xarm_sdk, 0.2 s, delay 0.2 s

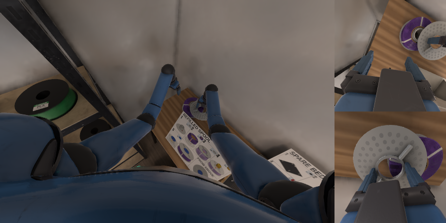R 649 -193 961, 0 0 -100, 44 90 0, 80. L 688 60 1098, 26 -15 -95, -49 -87 0, 92. Base. Camera 101 12 1728, 52 9 -85, 16 -99 0
right.set_servo_cartesian([649.4, -193.1, 960.7, -179.7, 0.0, 153.6])
right.set_gripper_position(727)
left.set_servo_cartesian([687.8, 59.9, 1097.7, 179.8, -17.3, -29.2])
left.set_gripper_position(829)
base.move(0.0, 0.0, 0.0)

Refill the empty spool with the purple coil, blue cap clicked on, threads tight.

right.set_servo_cartesian([648.3, -193.8, 961.9, -179.8, 0.0, 153.6])
right.set_gripper_position(579)
left.set_servo_cartesian([686.4, 59.2, 1098.8, 179.9, -17.3, -29.2])
base.move(42.3, 43.7, -0.2)
